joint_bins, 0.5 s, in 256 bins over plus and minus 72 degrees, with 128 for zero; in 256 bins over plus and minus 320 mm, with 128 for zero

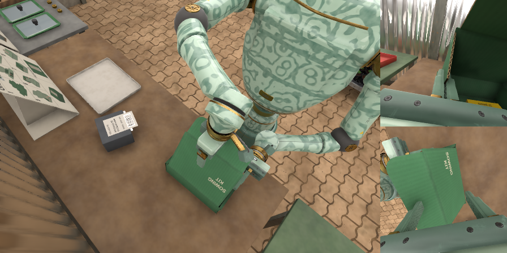R joints 96 4 -88 65 128 -113 9, 526 4 238, -1 0 -100, 100 0 -1, 90. L joints 11 18 -46 102 -56 -56 100, 512 111 114, 100 0 0, 0 -100 -2, 2. Torso joints 385. Base. Camera 776 90 773, -43 -29 -85, -65 75 7

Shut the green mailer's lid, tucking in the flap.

121 128 127 129 120 134 126 209 128 128 128 128 128 128 128 2 128 128 128 128
